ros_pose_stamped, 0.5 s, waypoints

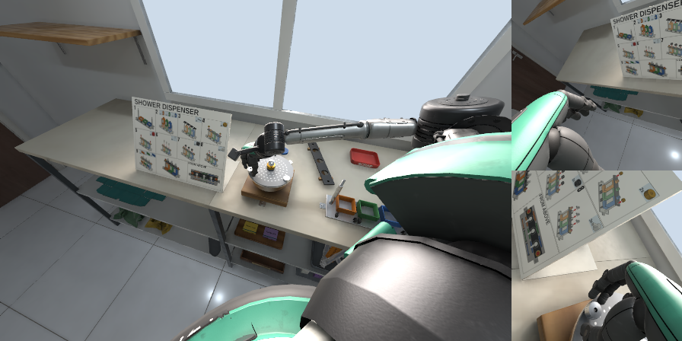R 453 -260 111, 0 0 -100, 100 -8 0, 33, tips 15 23 125, 24 70 126, 6 70 125, -10 40 66, -21 39 60. L 380 196 391, 0 0 -100, -100 0 0, 96, tips 15 12 123, 21 -106 124, 4 -106 125, -13 -107 122, -28 -104 102. Base. Head -32 45. Camera 82 -43 556, 58 -37 -72, -53 -85 2
right_pose: {position: {x: 0.4532, y: -0.2599, z: 0.1113}, orientation: {x: -0.735, y: -0.678, z: -0.001, w: 0.002}}
right_gripper: {position: 0.0326}
right_thumb: {thumb_x: 0.0152, thumb_y: 0.0227, thumb_z: 0.1246}
right_index: {index_x: 0.0236, index_y: 0.0702, index_z: 0.1255}
right_middle: {middle_x: 0.0062, middle_y: 0.0703, middle_z: 0.1250}
right_ring: {ring_x: -0.0096, ring_y: 0.0398, ring_z: 0.0660}
right_little: {little_x: -0.0210, little_y: 0.0389, little_z: 0.0598}
left_pose: {position: {x: 0.3800, y: 0.1962, z: 0.3913}, orientation: {x: -0.707, y: 0.707, z: 0.000, w: 0.000}}
left_gripper: {position: 0.0960}
left_thumb: {thumb_x: 0.0151, thumb_y: 0.0120, thumb_z: 0.1231}
left_index: {index_x: 0.0211, index_y: -0.1057, index_z: 0.1242}
left_middle: {middle_x: 0.0040, middle_y: -0.1062, middle_z: 0.1253}
left_ring: {ring_x: -0.0125, ring_y: -0.1069, ring_z: 0.1216}
left_little: {little_x: -0.0281, little_y: -0.1044, little_z: 0.1022}
base: {forward: 0.0000, left: 0.0000, turn_left: 0.000}
head: {pan: -0.557, tilt: 0.785}

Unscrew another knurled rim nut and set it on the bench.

right_pose: {position: {x: 0.4566, y: -0.2621, z: 0.1113}, orientation: {x: -0.979, y: -0.202, z: -0.003, w: 0.000}}
right_gripper: {position: 0.0332}
right_thumb: {thumb_x: 0.0154, thumb_y: 0.0218, thumb_z: 0.1245}
right_index: {index_x: 0.0235, index_y: 0.0703, index_z: 0.1255}
right_middle: {middle_x: 0.0063, middle_y: 0.0705, middle_z: 0.1259}
right_ring: {ring_x: -0.0096, ring_y: 0.0399, ring_z: 0.0661}
right_little: {little_x: -0.0206, little_y: 0.0386, little_z: 0.0598}
left_pose: {position: {x: 0.3802, y: 0.1963, z: 0.3913}, orientation: {x: -0.707, y: 0.707, z: 0.001, w: 0.000}}
base: {forward: -0.0006, left: -0.0003, turn_left: 0.001}
